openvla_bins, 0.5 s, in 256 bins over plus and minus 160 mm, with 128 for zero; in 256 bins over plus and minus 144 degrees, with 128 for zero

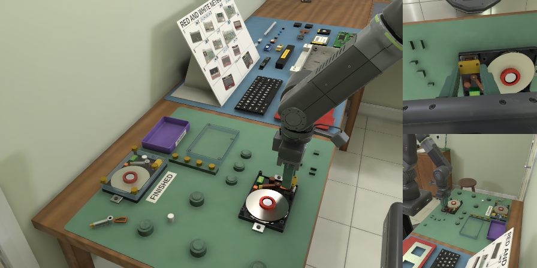R 204 101 822, 2 81 59, -42 54 -73, 33. Base. Camera 616, -2 -81 -59

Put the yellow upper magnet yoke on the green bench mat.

154 95 151 128 128 128 1 128 128 128
